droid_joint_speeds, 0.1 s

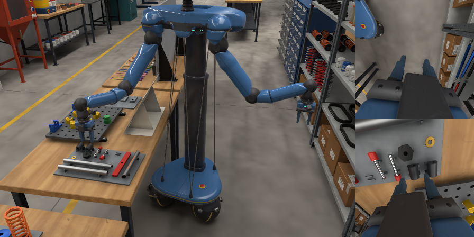R joints 15 41 58 0 -99 -28, 643 -366 95, 0 0 -100, 23 -97 0, 49. L joints 95 32 83 0 -114 85, 38 745 147, 0 1 -100, 0 100 1, 47. Torso joints 694. Base. Camera 1751 735 1028, -79 -37 -48, -42 91 -2

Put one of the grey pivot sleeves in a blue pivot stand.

[-0.03, 0.02, -0.10, -0.01, 0.08, 0.06, 0.48, 0.00, 0.01, -0.02, 0.00, 0.01, 0.00, 0.50, 0.000, 0.000, 0.000, 0.00]
